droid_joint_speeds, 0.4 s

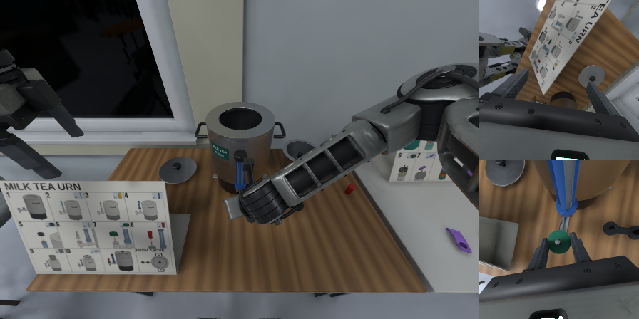R joints 95 15 -122 125 -139 66 105, 367 0 164, 49 20 -85, 38 -92 1, 40. L joints 142 74 -121 117 -69 101 -29, 344 331 390, 0 0 -100, 94 35 0, 110. Torso joints 471. Base. Head 0 45. Camera 121 1 587, 71 1 -71, 1 -100 0

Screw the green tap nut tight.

[-0.40, -0.57, 0.48, -0.69, 0.74, 1.25, 1.49, 0.75, 0.01, -0.01, 0.01, -0.01, 0.01, 0.01, 0.00, 0.00, -0.007, 0.000, 0.000, 0.000, 0.00, 0.00]
